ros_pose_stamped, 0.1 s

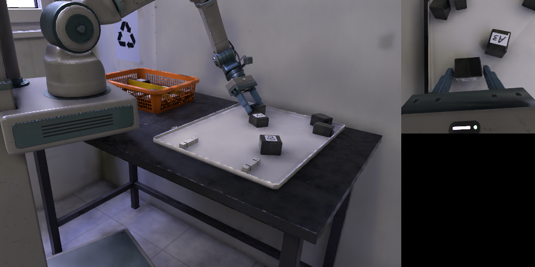R 643 -73 31, 11 -70 -70, -99 -16 0, 62. Base. Camera -158 -853 379, 54 75 -38, 82 -58 3
pose: {position: {x: 0.6425, y: -0.0730, z: 0.0313}, orientation: {x: 0.702, y: -0.599, z: 0.293, w: 0.250}}
gripper: {position: 0.0623}
base: {forward: 0.0000, left: 0.0000, turn_left: 0.000}

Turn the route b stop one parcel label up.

pose: {position: {x: 0.6425, y: -0.0736, z: 0.0312}, orientation: {x: 0.702, y: -0.599, z: 0.292, w: 0.251}}
gripper: {position: 0.0544}
base: {forward: 0.0001, left: 0.0000, turn_left: 0.001}
